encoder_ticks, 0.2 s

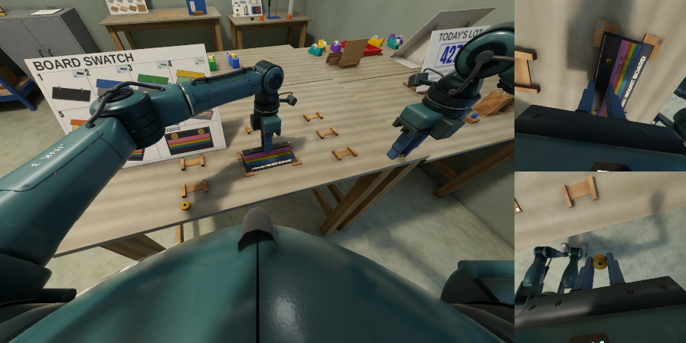R joints 112 72 -104 112 -81 94 -156, 400 -343 122, 0 0 -100, 27 -96 -1, 24. L joints 84 2 -87 59 88 -91 -16, 521 -28 28, -8 -2 -100, -96 -28 9, 21. Torso joints 376. Base. Head 0 52. Camera 105 0 418, 62 0 -78, 0 -100 0
3318,2869,862,3323,1124,3112,272,24,3004,2066,1061,2718,3050,1011,1861,21,376,0,0,2048,2049,2634

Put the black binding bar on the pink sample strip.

3318,2868,862,3323,1124,3112,273,15,3007,2073,1050,2750,3027,1023,1887,11,376,0,0,2048,2049,2634
